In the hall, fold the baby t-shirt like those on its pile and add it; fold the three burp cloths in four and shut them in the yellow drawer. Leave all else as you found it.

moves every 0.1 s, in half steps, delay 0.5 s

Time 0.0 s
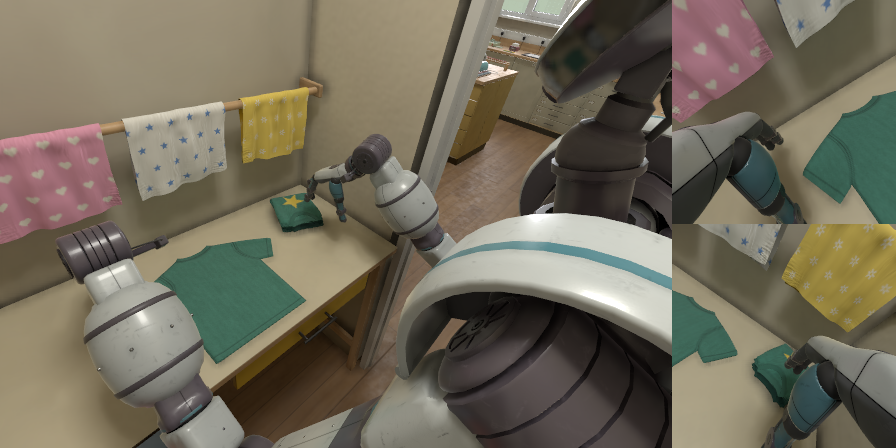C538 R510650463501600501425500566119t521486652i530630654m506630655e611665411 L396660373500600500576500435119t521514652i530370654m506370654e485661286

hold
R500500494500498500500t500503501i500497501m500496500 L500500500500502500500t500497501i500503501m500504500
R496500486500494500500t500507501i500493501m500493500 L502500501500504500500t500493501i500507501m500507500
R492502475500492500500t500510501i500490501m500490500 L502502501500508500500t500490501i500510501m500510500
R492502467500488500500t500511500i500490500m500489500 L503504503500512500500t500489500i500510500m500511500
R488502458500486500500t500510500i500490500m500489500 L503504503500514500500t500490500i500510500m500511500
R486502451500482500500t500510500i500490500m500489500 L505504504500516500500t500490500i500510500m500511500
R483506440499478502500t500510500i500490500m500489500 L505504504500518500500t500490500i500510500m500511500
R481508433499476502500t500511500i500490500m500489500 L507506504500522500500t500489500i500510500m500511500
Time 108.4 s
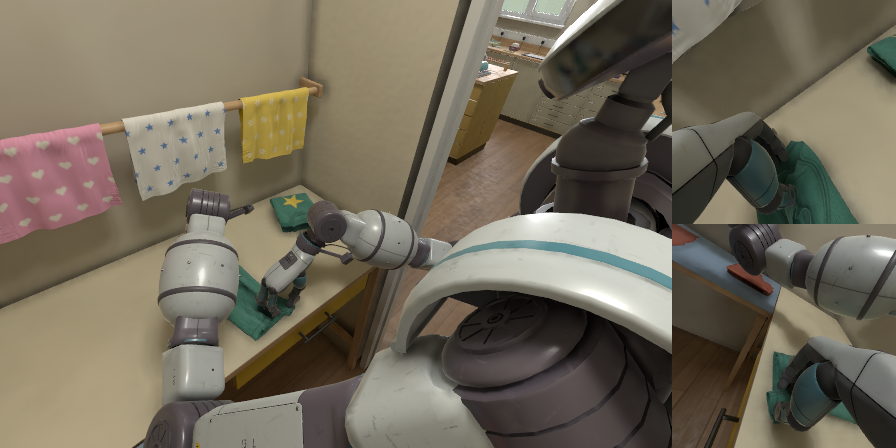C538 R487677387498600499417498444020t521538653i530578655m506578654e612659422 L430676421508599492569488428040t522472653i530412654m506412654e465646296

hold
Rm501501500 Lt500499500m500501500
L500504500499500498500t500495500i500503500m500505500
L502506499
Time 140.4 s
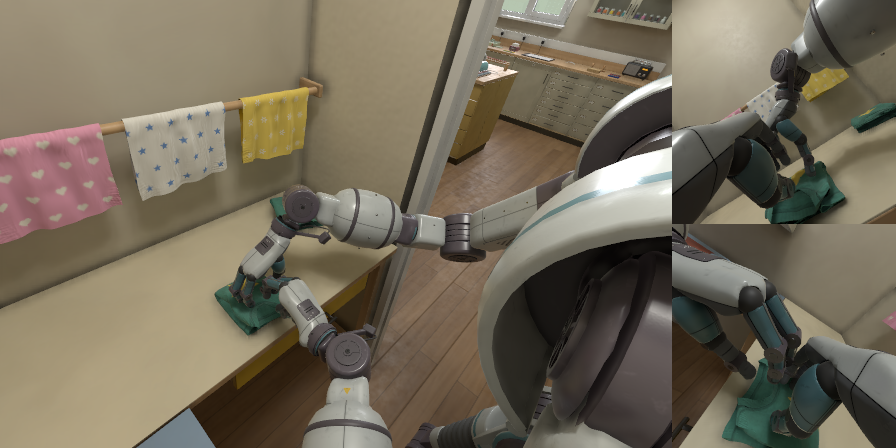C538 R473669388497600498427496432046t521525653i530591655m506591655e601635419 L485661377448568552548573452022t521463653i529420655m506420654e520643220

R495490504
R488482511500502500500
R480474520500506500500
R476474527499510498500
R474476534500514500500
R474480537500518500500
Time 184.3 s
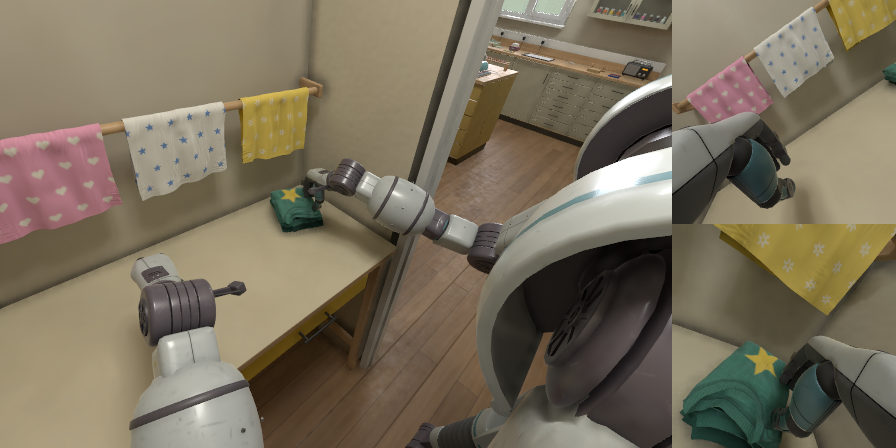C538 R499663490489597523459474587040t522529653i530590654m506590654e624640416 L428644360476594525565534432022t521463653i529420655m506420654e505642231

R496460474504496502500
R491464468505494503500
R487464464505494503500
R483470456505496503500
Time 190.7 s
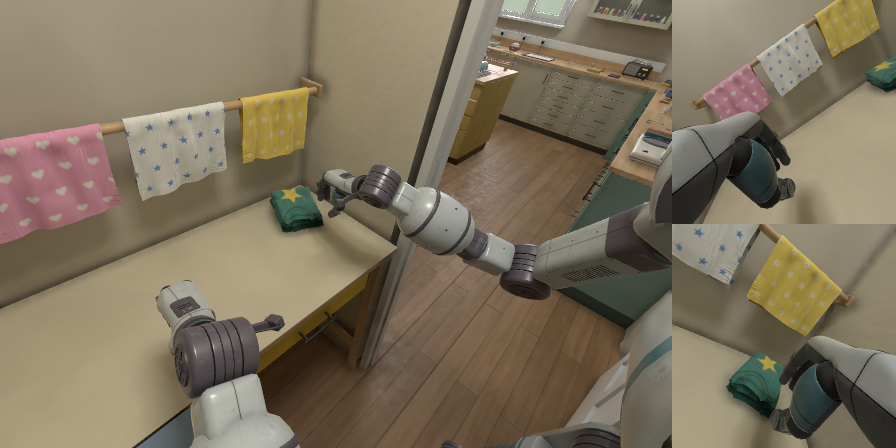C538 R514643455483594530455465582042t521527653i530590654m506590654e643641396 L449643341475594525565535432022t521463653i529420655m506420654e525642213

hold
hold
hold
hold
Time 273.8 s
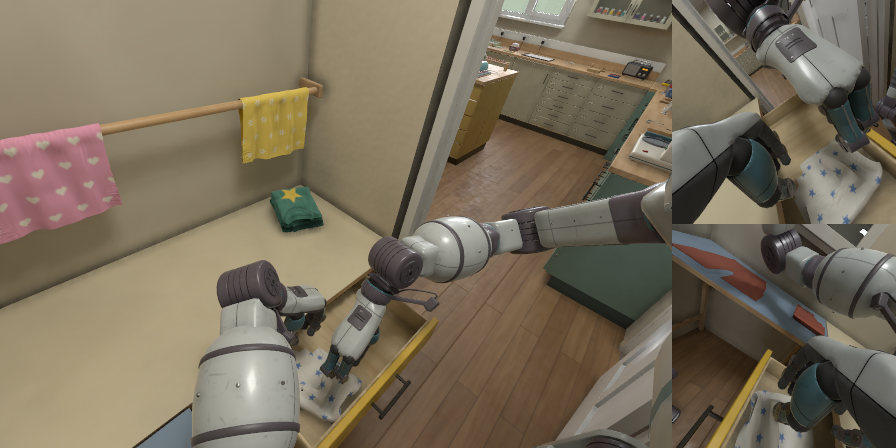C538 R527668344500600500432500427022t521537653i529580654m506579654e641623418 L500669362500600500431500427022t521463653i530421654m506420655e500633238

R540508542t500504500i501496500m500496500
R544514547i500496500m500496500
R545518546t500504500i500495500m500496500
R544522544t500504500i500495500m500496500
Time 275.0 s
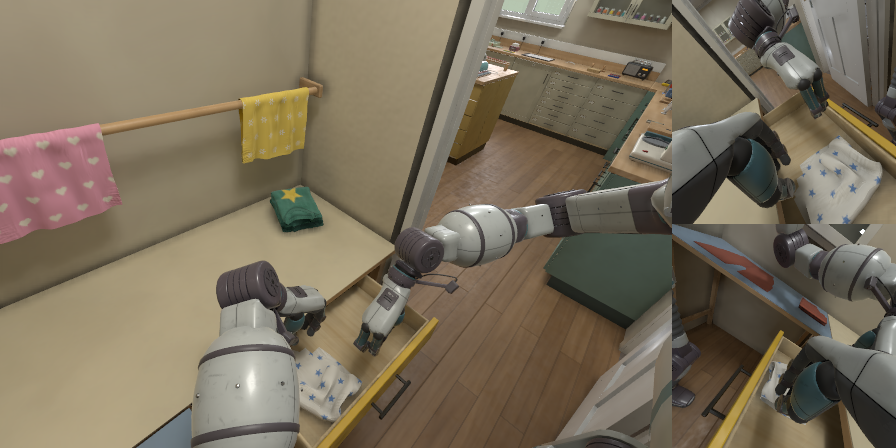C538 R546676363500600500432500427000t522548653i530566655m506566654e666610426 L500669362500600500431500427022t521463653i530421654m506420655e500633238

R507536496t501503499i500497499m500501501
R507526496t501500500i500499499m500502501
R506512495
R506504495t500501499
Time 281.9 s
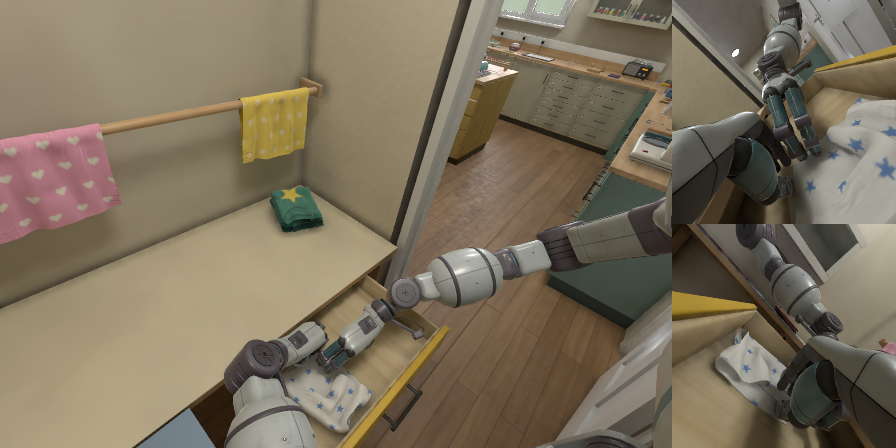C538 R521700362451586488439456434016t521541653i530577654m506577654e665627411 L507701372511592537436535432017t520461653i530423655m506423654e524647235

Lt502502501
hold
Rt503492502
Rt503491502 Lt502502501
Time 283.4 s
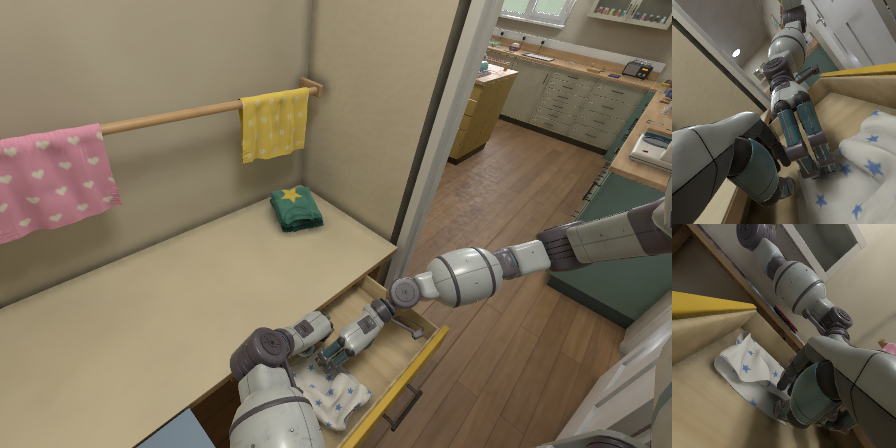C538 R521700362451586488439456434017t522539653i530577654m506577654e665627411 L509693374511593536436535431018t522462653i530423655m506423654e521645234

R486510512t500490501 L474458470486496502500
R483510514 L473454481487494501500e476484494
R483510514t496490501 L471454485489490499500
R486510512t495490502 L469454492489490499500
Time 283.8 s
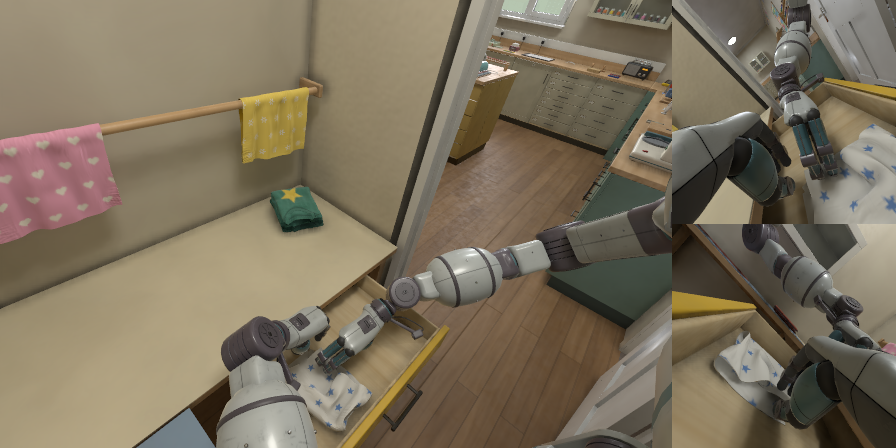C538 R521700363451586488439456434017t523539653i530577654m506577654e664627411 L504684366508596528438526426018t522461653i530423655m506423654e515641228

R489508509t496498501i500498500m500499500 L469452498489490499500
R494498508t498506498i500495498m500498499 L470456502489492499500
R498484507t499511497i500492498m500496499 L476464503492492499500
R504464505502500499500t499499501i500502501m500501501 L483472505494494500500
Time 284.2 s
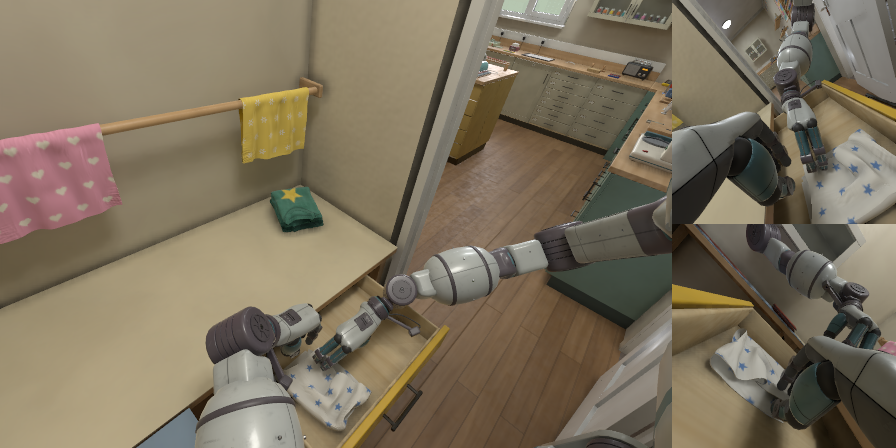C538 R518700365451586488439456435017t526539653i530577654m506577654e662628411 L498674360506598519441519422018t522461653i530423655m506423654e510637226

R510450502502500496500t499495502m500502501 L488480505496496498500
R515444502502500490500t499493502 L490484506497494500500
R521444506502500485500i500502500 L489484509500492500500
R526444509504498480500 L486476518502488499500
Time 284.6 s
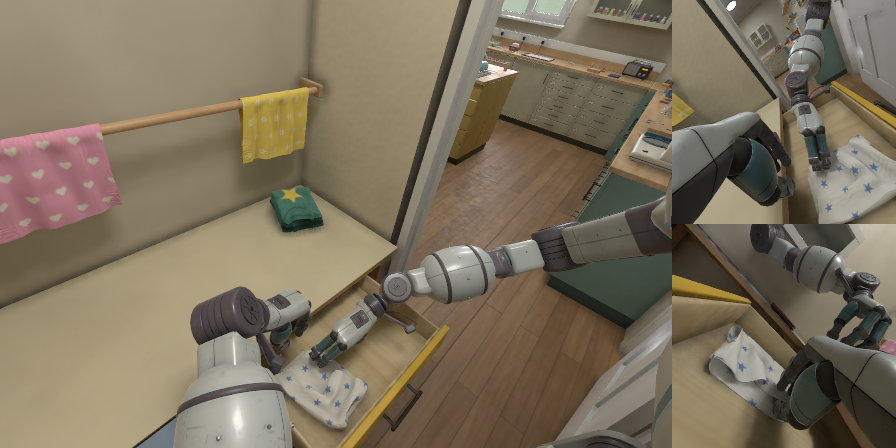C538 R517699366451586488439456435012t522542652i530573653m506576654e662627411 L492665359505599511446513417018t522461653i530423655m506423654e504633228

R533448511504498480500 L482470521502484499500
R542450511504500480500 L479466524503482500500
R547454512504500480500 L480466523503482500500
R550460515503498482500 L480466523502482499500
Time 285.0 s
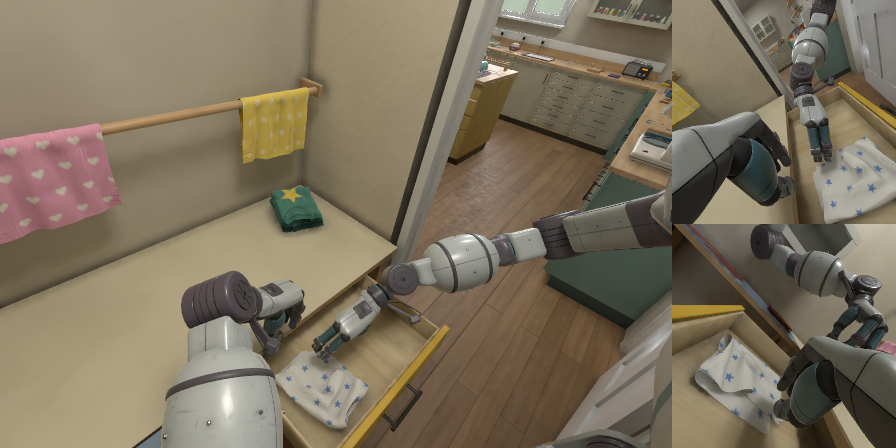C538 R519689367455589490436460434017t521539653i530576655m506577655e663618420 L489660360505599509450510414018t522461653i530423655m506423654e502632230

R551466516504498483500 L480468523502484499500
R543476513502500487500 L483474520503486500500
R531486508501500489500 L488482513503490500500
R517494504 L494490505
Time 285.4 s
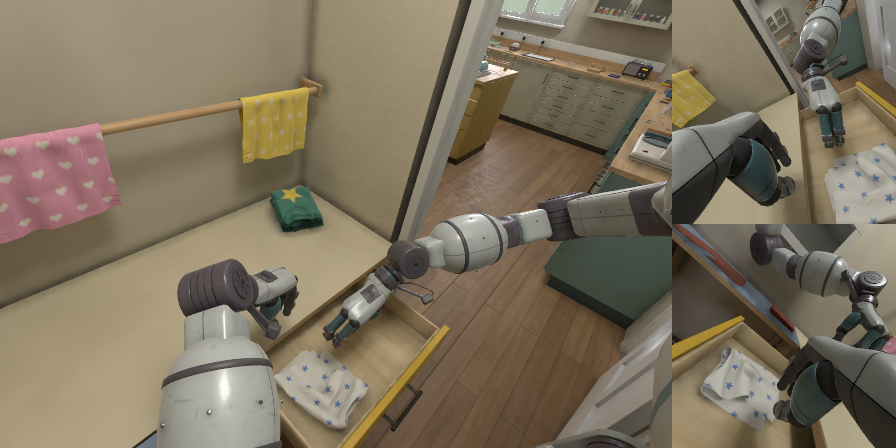C538 R528678370468595493431472433018t521539653i530577655m506577655e666610426 L485653365505599511461512409018t522461653i530423655m506423654e500632234

L498496501500498500500
hold
L500502500
hold
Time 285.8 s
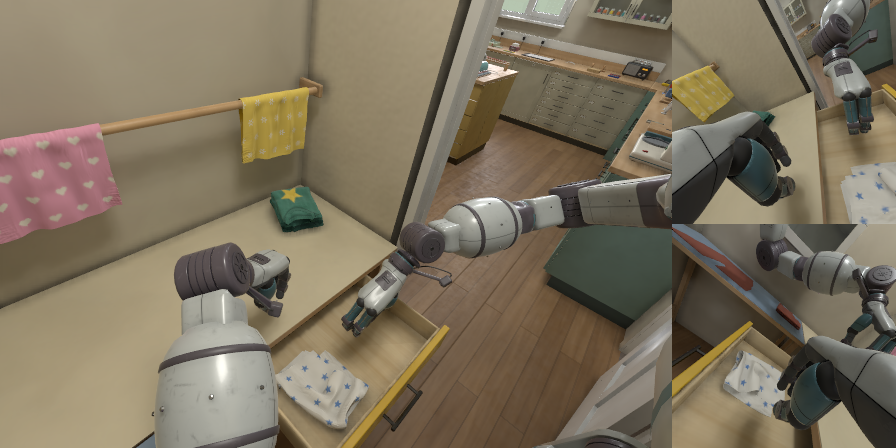C538 R538672373478597496429481432018t521539653i530577655m506577655e671604429 L481647369504599513471514405018t522461653i530423655m506423654e499632237

Re505514490
Re512532474
Re515546463 Le505506503
Re516548457
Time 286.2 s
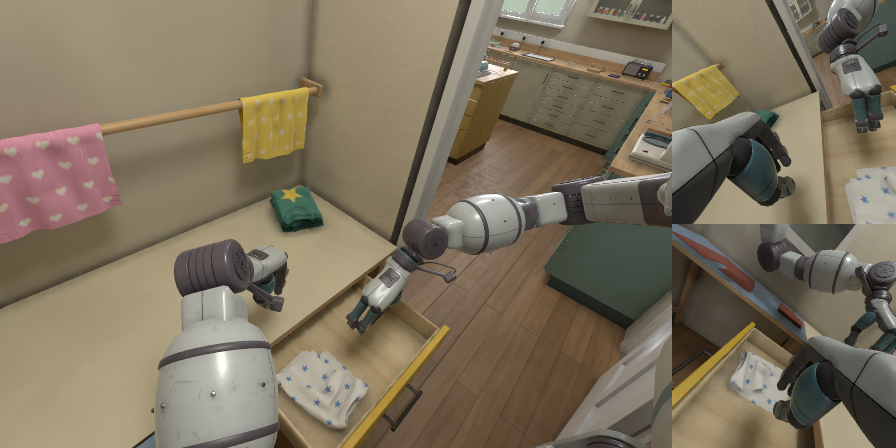C538 R539671373480598495429483432018t521539653i530577655m506577655e671603429 L481646370504599513473514405018t522461653i530423655m506423654e499632237

Re513550454
Re512550453
Re509550450
Re508552445
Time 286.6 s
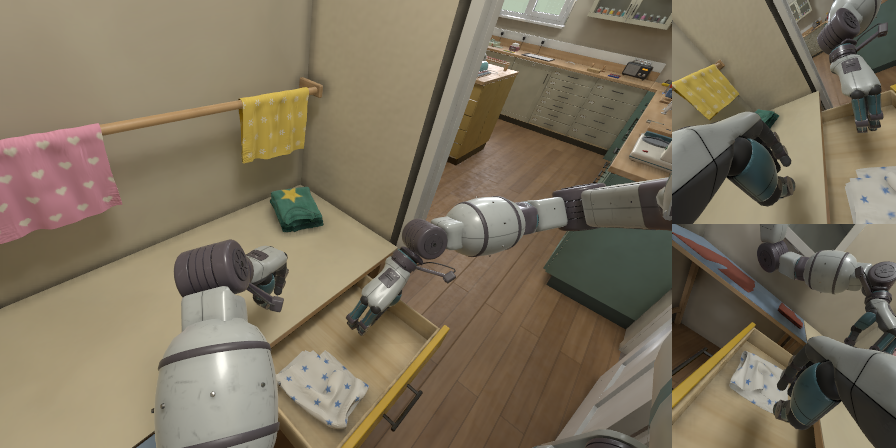C538 R539671374480598495429482432018t521539653i530577655m506577655e673609425 L480646370504599514472514405018t522461653i530423655m506423654e499632237

Re505552442
Re503552439
Re498552438
R499500498e496552435
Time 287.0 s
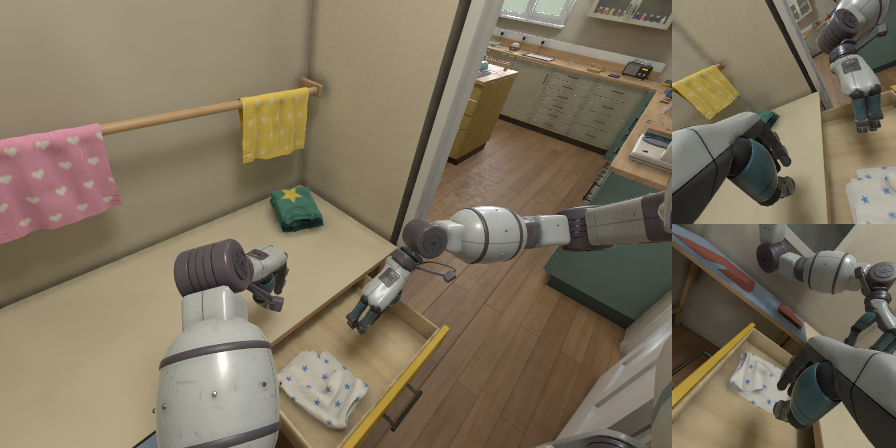C538 R539671373480598495429482432018t521539653i530577655m506577655e676619415 L481646370504599513472514405018t522461653i530423655m506423654e500633237

Re493552432
Re489550427
Re485548425
Re481546424
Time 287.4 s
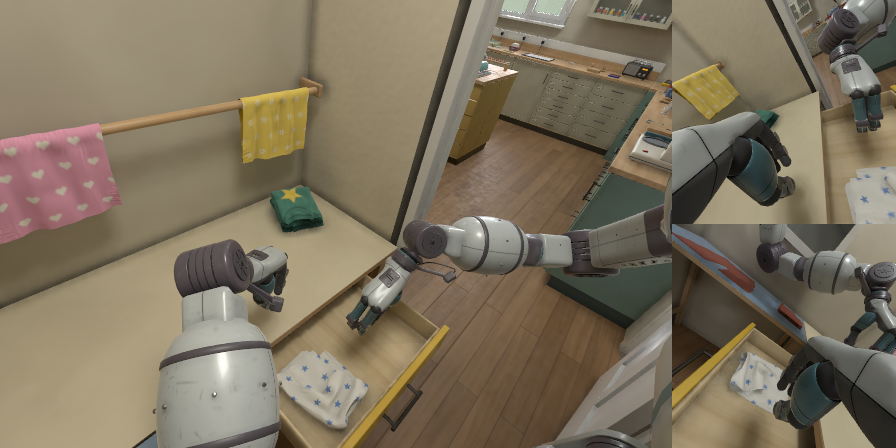C538 R539671374480598495429482432018t521539653i530577655m506577655e677630402 L481646370504599514472514405018t522461653i530423655m506423654e500632237

Re477544422
Re473542420
Re473532433
hold
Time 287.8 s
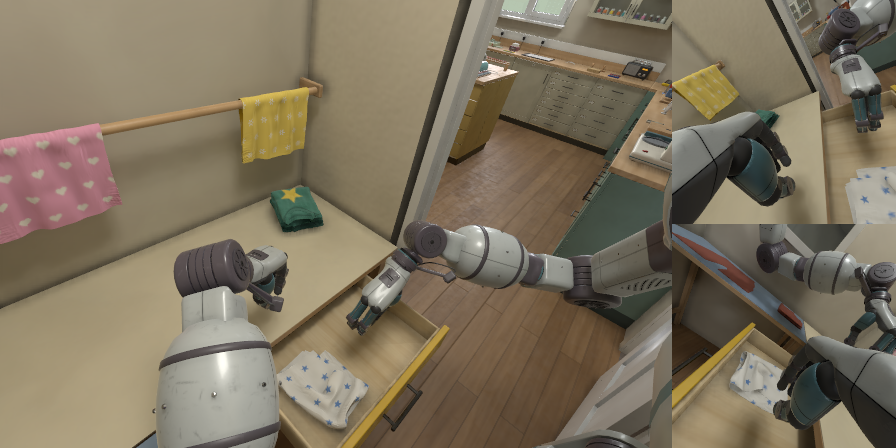C538 R539671373480598495429482432018t521539653i530577655m506577655e675641387 L481646370504599514472514405018t522461653i530423655m506423654e500632238

hold
hold
hold
hold
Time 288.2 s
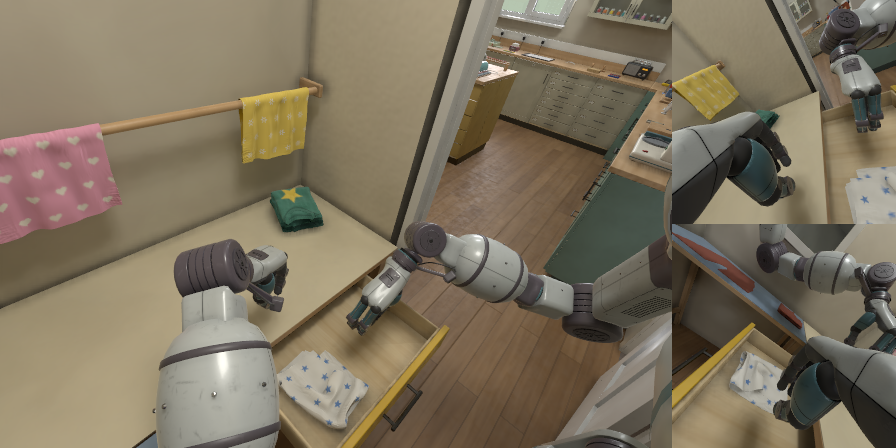C538 R539672373480598495429482432018t521539653i530577655m506577655e670649371 L481646370504599513472514405018t522461653i530423655m506423654e500633237

R498496504500502500500t500498500i500502500m500502500 L498496504500498500500t499502500i500497500m500497500
R498492510498506501500t500494500i500505500m500506500 L497492508503496500500t499506500i500494500m500494500
R498488515498510501500t500491500i500509500m500509500 L493488514503492500500t500509500i500491500m500491500
R497486518498512501500t500490500i500510500m500510500 L492486518503490500500t500511500i500490500m500490500
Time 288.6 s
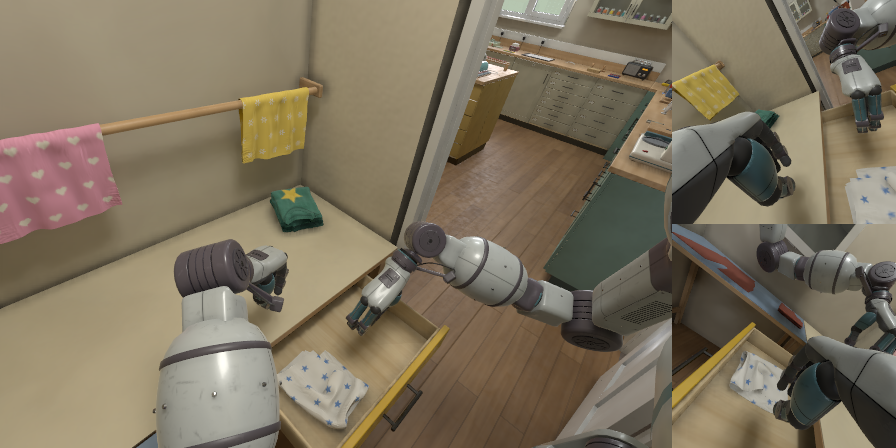C538 R539671374480598495429483432018t521539653i530577655m506577655e670649370 L481646370504599513472514405018t522461653i530423655m506423654e500632237

R494482524497514503500t500492500i500508500m500508500 L490480522503490500500i500492500m500492500
R494478529497518503500e495506488 L490476525503488500500
R491474535497520503500 L488472532506486500500
R490472538497522503500 L488472535506484500500
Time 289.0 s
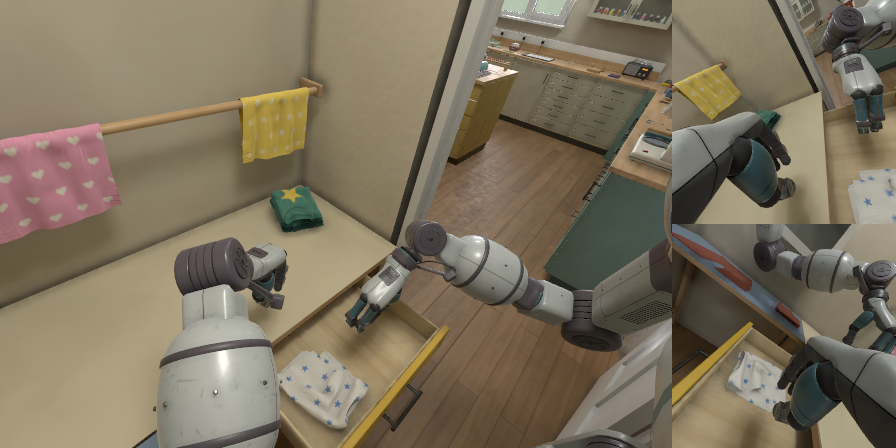C538 R539670375480598496426482435028t521534653i530582655m506582654e670649370 L480645371504599515475515404028t521466653i530417655m506417654e500633238

R489464545495526504500 L485466537506482500500
R490462549495528504500 L487464540506480500500
R488462553495528504500 L487464543506478500500
R485460553495528504500e476506491 L489464542507478502500
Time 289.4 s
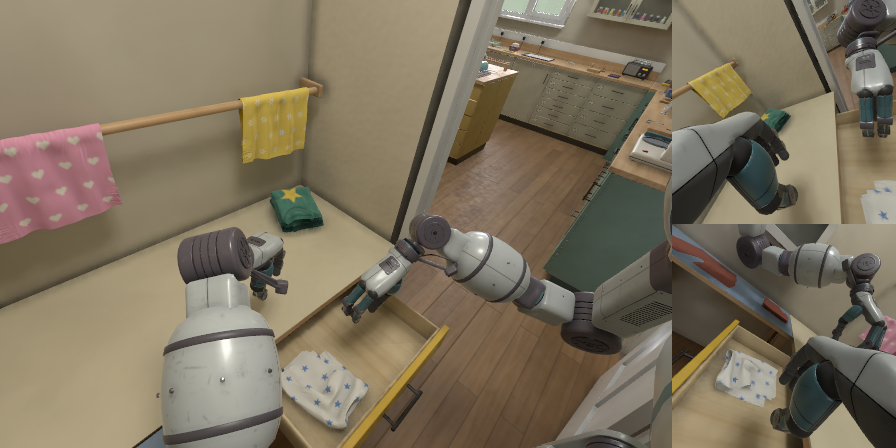C538 R537666381478597496419479445043t521526653i530590655m506590655e669650369 L478640377503598517484517403044t521474653i530410655m506410654e500633243

R485458556495528504500e472508490 L489462542507480502500
R485458553497528503500 L490460543508480501500
R485458556497528503500 L490464543507478499500
R485456559498528504500 L493462543506480500500
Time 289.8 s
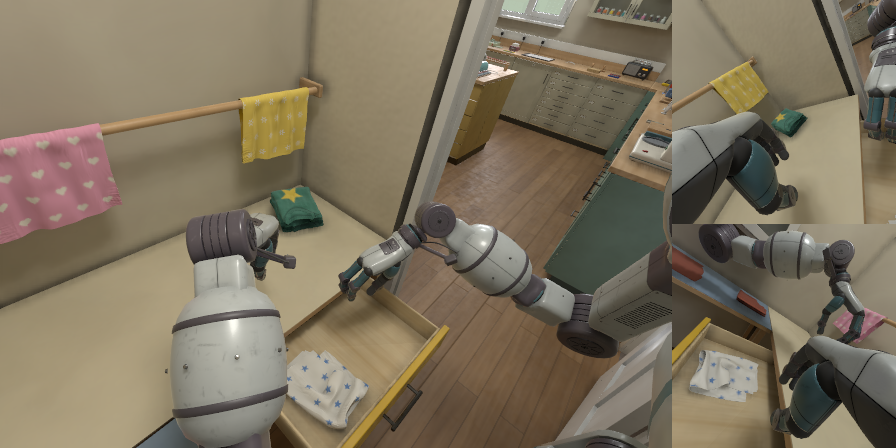C538 R535658391475597497411475462044t521526653i530590655m506590655e667651368 L475633386500598521498521402044t521474653i530410655m506409654e500634251

R485454561500528506500 L493460543506484500500
R483454563500528506500 L494462545506486500500
R480454562500528506500e454504503 L496462544506488500500
R480452565500528506500e449502505 L497458545504488499500
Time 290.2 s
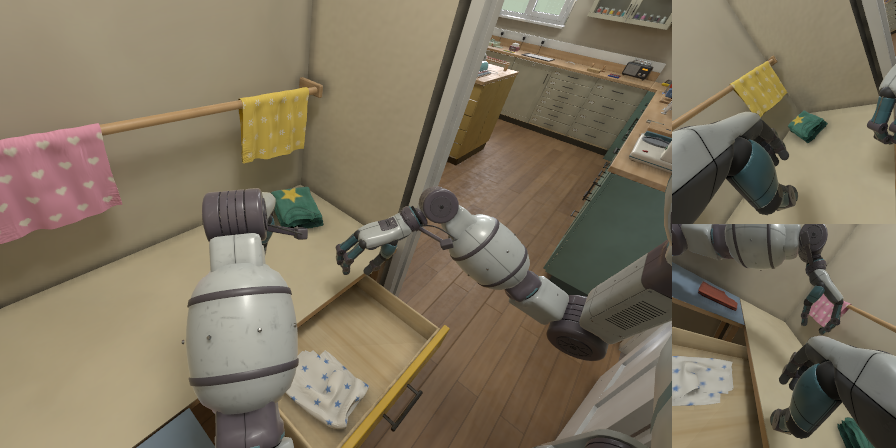C538 R531649403472596499406473482044t521526653i530590655m506590655e661652367 L472625395497597526513526404044t521474653i530410655m506409654e501634260

R480450565500528506500e450500512 L500458545506488498500
R481450567500528506500e448496516 L500458545506488498500
R481450567500526506500e446494518 L500460545504488499500
R480448565500526506500 L501458547506488500500e491478545
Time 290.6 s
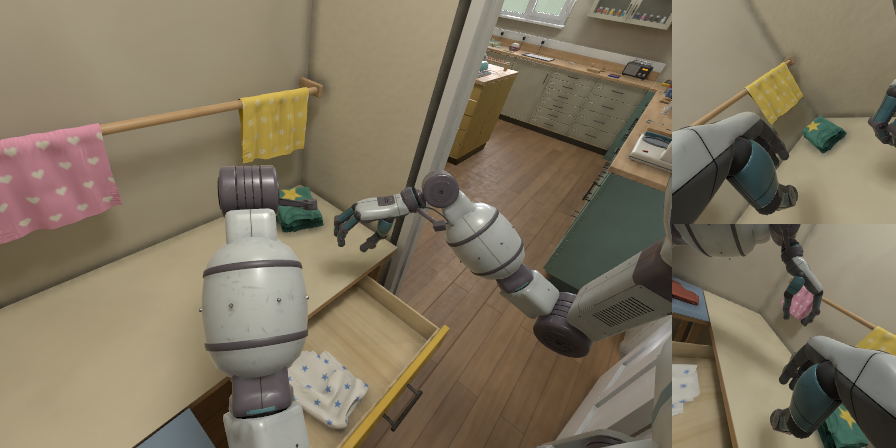C538 R528639417469595504405469502044t521526653i530590655m506590655e653653369 L471616404494596529523529407044t521474653i530410655m506409654e501633271

R479448564498528504500 L503458546506488500500e478470533
R479450561500526503500 L503460546506488498500e479470534
R478446559504524502500e456480538 L501456547506490498500e472462532
R479448561506520500500e480470562 L502460548506490498500e471460531
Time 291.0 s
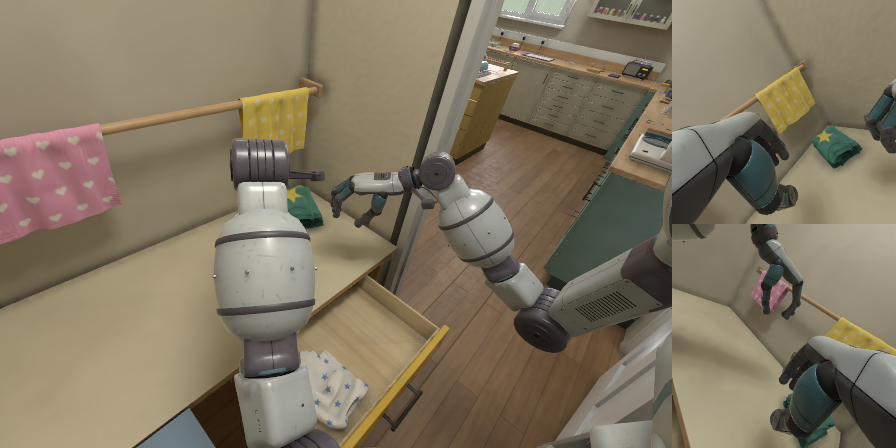C538 R523628431466594510409465521044t521526653i530590655m506590655e642652372 L471607414494595532532532411044t521474653i530410655m506409654e502630283

R479446561507520499500e480466565 L498460547504488499500e464452526
R480446560507520499500e464470550 L501460547504488499500e470454529
R478446557507518499500e449472536 L498460547504490499500e465446530
R477444555507518499500 L497460548503490497500e469444535
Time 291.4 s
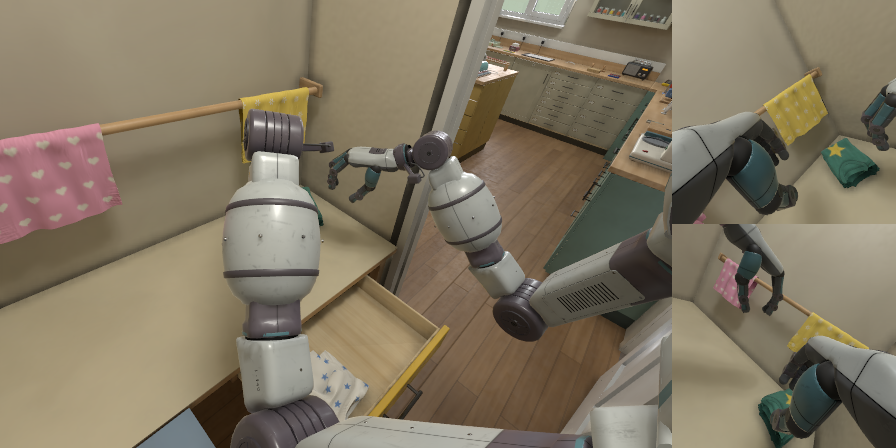C538 R519617445466593515415463538044t521526653i530590655m506590655e630649378 L471598424492594535540535415044t521474653i530410655m506409654e497623291

R478442557507518499500 L497454551500492497500e465430539
R478444557506518500500 L501452552497494497500e470424548
R479446558506520500500 L502452554495494497500e470418548
R478444559506518498500 L502450554495492497500e481422551
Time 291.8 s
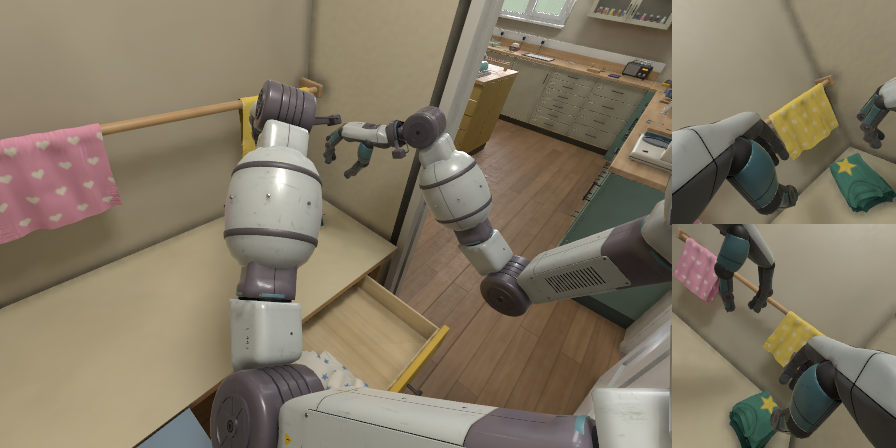C538 R515606458470592524421462548044t521526653i530590655m506590655e623642390 L471590434490593536547536419044t521474653i530410655m506409654e490613297

R478440559502512496500 L499448554497492497500e496432556
R481440557498508494500 L499454551497494497500
R490460538 L499474533499496498500
L499492511500498500500
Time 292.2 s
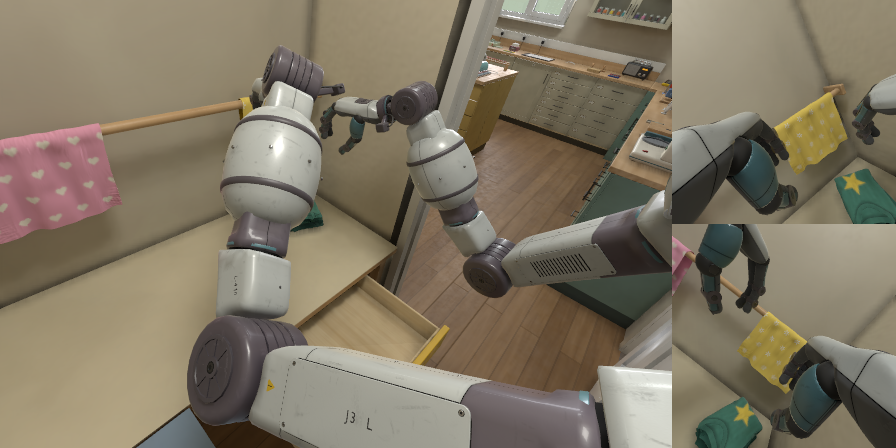C538 R510594471474591531428460557044t521526653i530590655m506590655e611635397 L471580445490594534552534421044t521474653i530410655m506409654e484597307

R502500499 L499500498
hold
hold
hold
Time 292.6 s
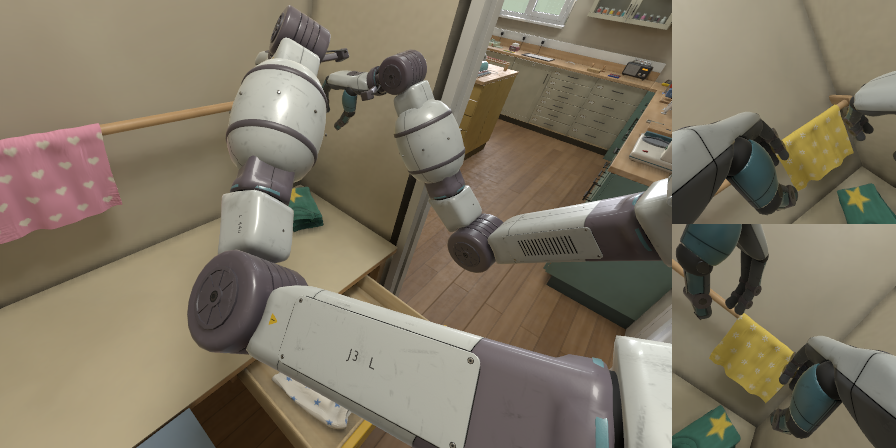C538 R507583482479592532431463562044t521526653i530590655m506590655e602624406 L471571455491595531556530423044t521474653i530410655m506409654e484585317

R498506501 L501506502
L500502503
R500502500
hold
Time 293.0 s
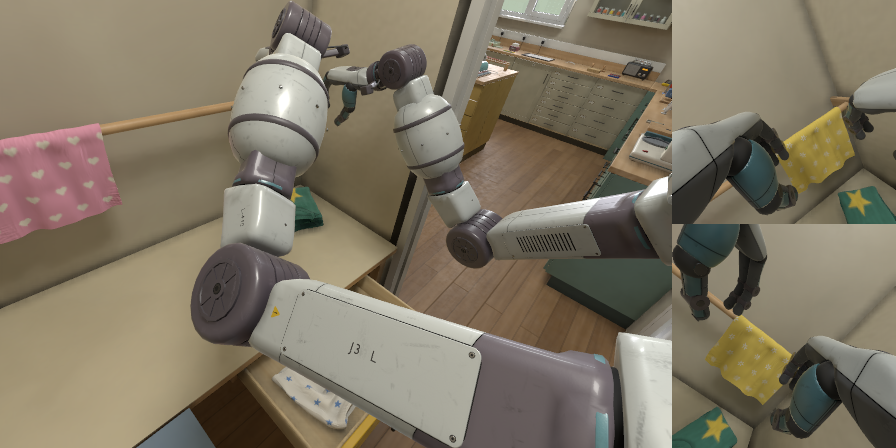C538 R507582481479592533431462562044t521526653i530590655m506590655e602624406 L471571455491595531556531423044t521474653i530410655m506409654e484585318

L502500499
hold
R496484514499502498500 L496494511499498498500
R490456540495504494500 L492478531497496497500
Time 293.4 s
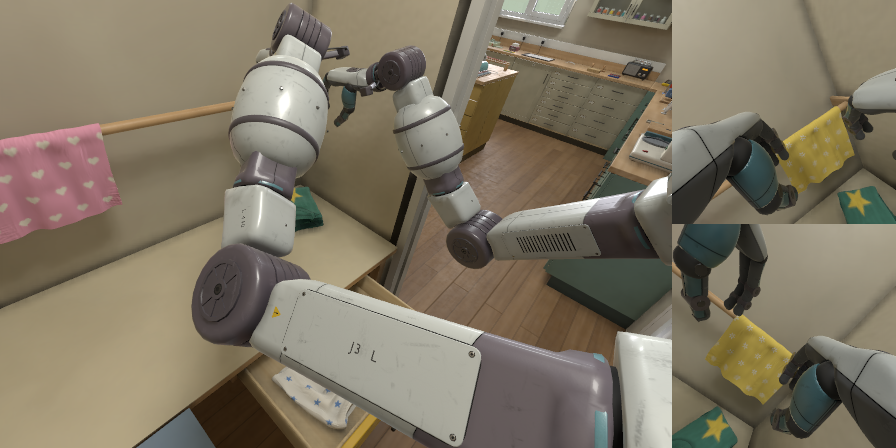C538 R507583482479592532431463562044t521526653i530590655m506590655e602624406 L471572456491595531556531423044t521474653i530410655m506409654e484586318

R485434561493504492500 L489468545496494498500
R480434568493504492500 L483476547495492497500
R475452562493504492500 L476490542
R467462556493504492500 L466494537499496498500
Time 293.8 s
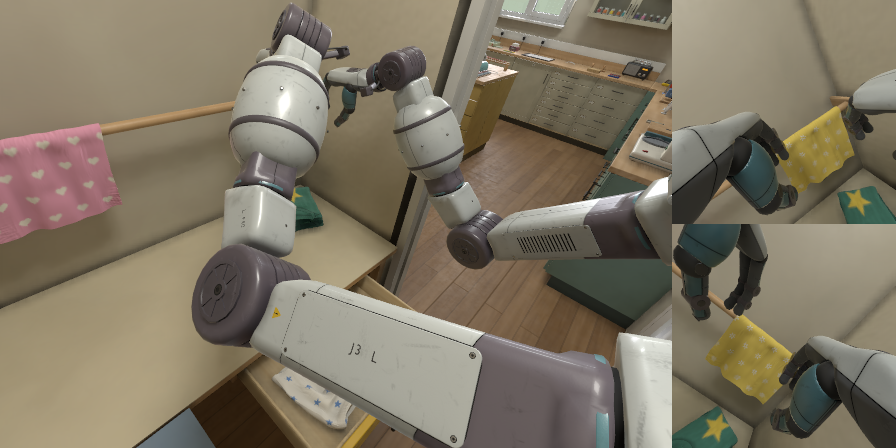C538 R507582483480592532431463562044t521526653i530590655m506590655e602623407 L471571456491595531557530424044t521474653i530410655m506409654e484585318

R460474548495504494500 L461496531500496500500
R455488542 L460500530
R455500537 L461504529
R455506534 L464506526
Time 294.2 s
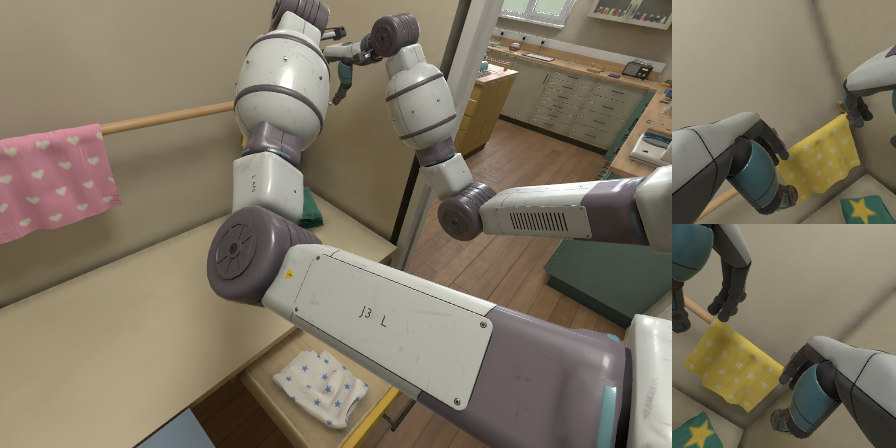C538 R503570496486595528431470566044t521526653i530590655m506590655e592606417 L467566465492596527561526425044t521474653i530410655m506409654e488576328

R458506528 L467506523
R463508524 L470504518
R469508519 L474506512
R475508514 L481506509
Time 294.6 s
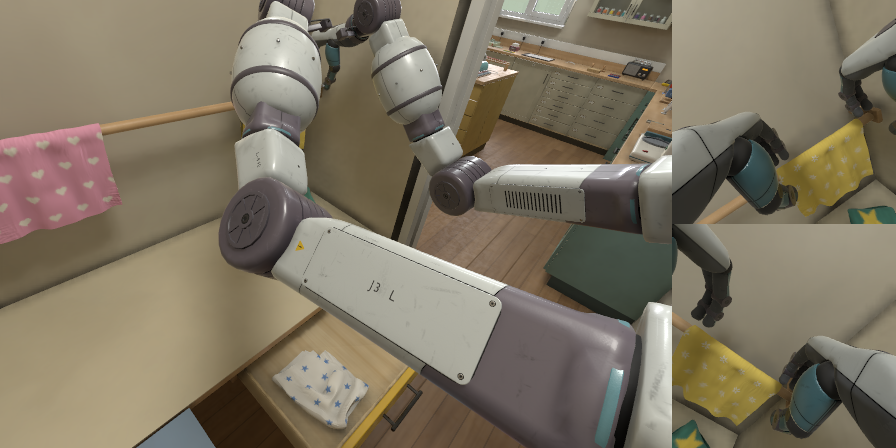C538 R494566505490596525432475569044t521526653i530590655m506590655e585595421 L459566472492596526562525426044t521474653i530410655m506409654e490569333

R484510509 L487506506
R491514505 L494510505
R495520504 L497518505
R497524505500500500500 L499524508
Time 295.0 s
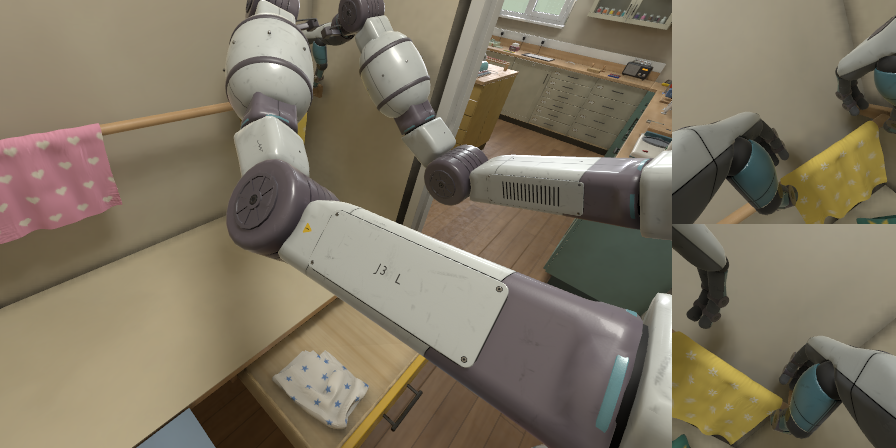C538 R487568511489596525432475568044t521526653i530590655m506590655e581589422 L453568476492596526562526426044t521474653i530410655m506409654e492566336

R497528508 L499528508e497502497
R497530508 L499530508e489494491
R497532508 L495530507e491494492
R497530508 L495530507e499500498
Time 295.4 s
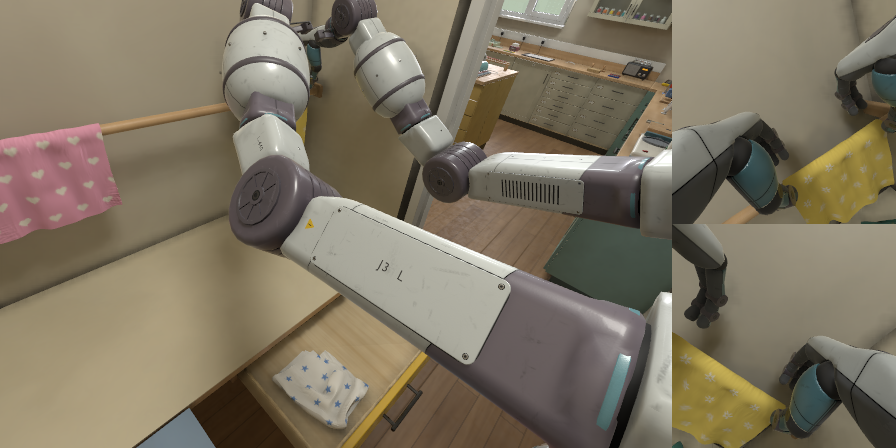C538 R484570512489596525432474568044t521526653i530590655m506590655e580589421 L451570477492596527562526426044t521474653i530410655m506409654e492566337

R498526507 L497526505e504506502
R498520504 L498520507e504506502
R500514503 L498514504
hold
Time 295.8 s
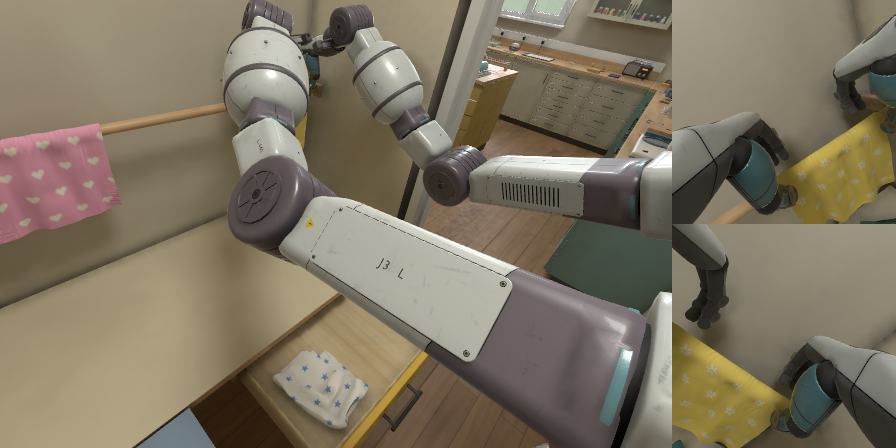C538 R483577514489596525432474568044t521526653i530590655m506590655e581591421 L451576479491596527562526426044t521474653i530410655m506409654e491565336

L500500500
hold
hold
hold
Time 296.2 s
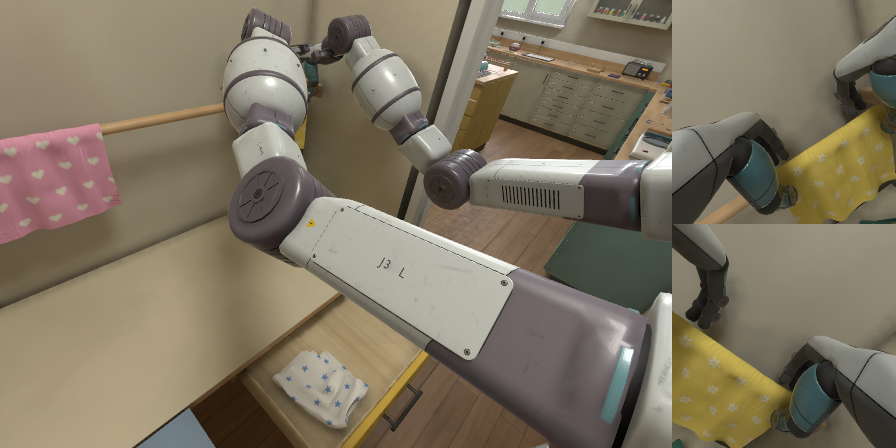C538 R483581515489596525432474568044t521526653i530590655m506590655e581592420 L450581480492596527562526426044t521474653i530410655m506409654e492566336

R498500501
R498498501 L500498500
hold
hold
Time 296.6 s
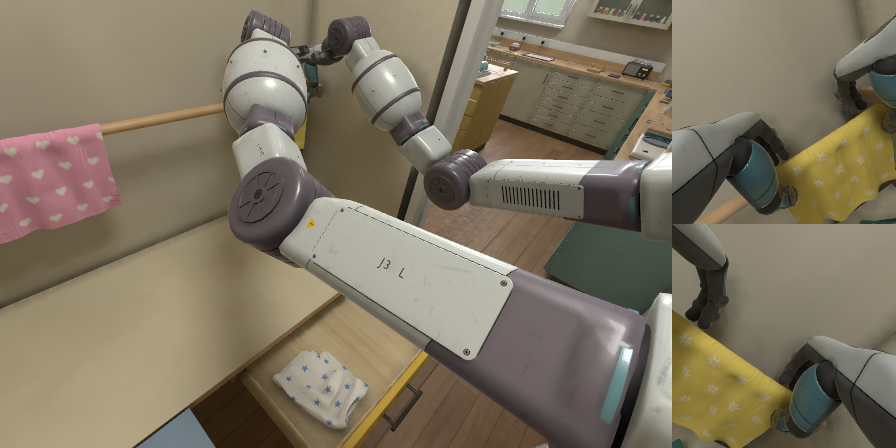C538 R483581515489596525432474568044t521526653i530590655m506590655e581593420 L450581480491596527562526426044t521474653i530410655m506409654e492566336

hold
Rt500504500i500498500m500498500 Lt500497500i500503500m500501500
Rt500507500i500495500m500495500 Lt500494500i500506500m500505500
Rm500495500 Lt500494500i500506500
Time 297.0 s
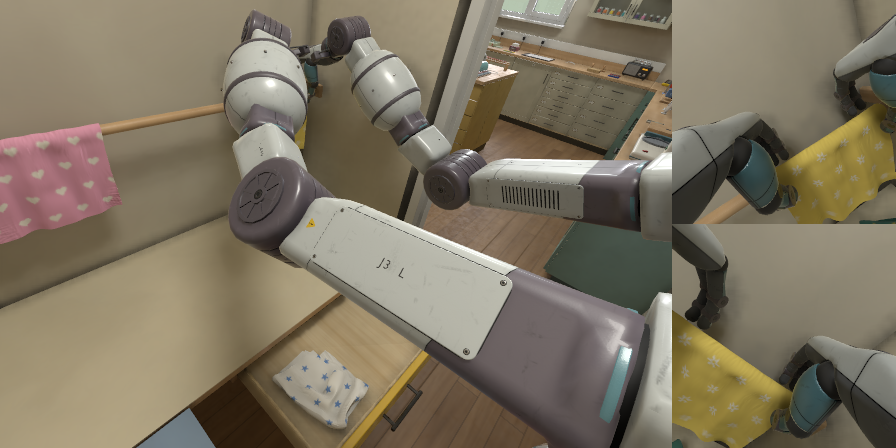C538 R483581515489596525432474568044t521526653i530590655m506590655e581592420 L450581480491596527562526426044t521474653i530410655m506409654e492566336

Rt500505500i500495500m500495500 Lt500495500i500506500m500505500
Rt500504500i500495500m500495500 Lt500496500i500506500m500505500
Rt500504500i500495500m500495500 Lt500496500i500506500
Rt500504500i500495500m500495500 Lt500496500i500506500m500505500
Rt500505500i500495500m500495500 Lt500496500i500508499m500505500
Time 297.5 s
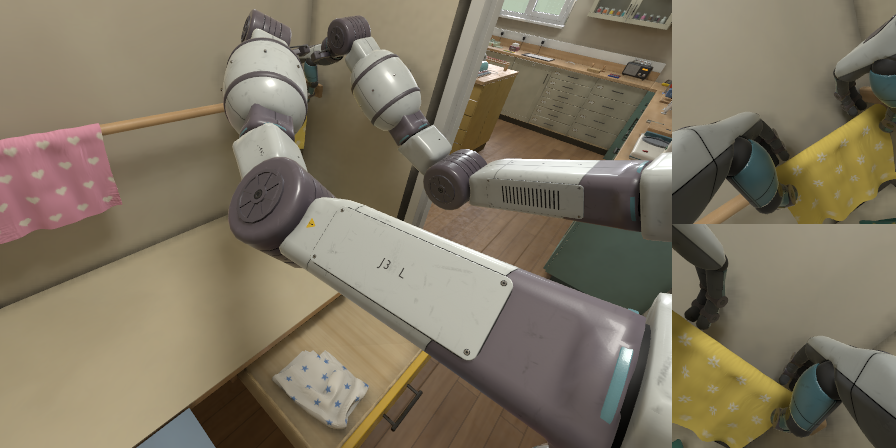C538 R483581515489596525432474568036t521531653i530587655m506587655e581592420 L450581480491596527562526426037t521470653i530414655m506412654e492566336

Rt500506500i500495500m500495500 Lt500496500i500509499
Rt500502499i500495500m500494500 Lt500495500i500504499m500505500
Ri500494500m500494499 Lt500495500m500505500
Ri500493500m500493499 Lt500493500m500506500
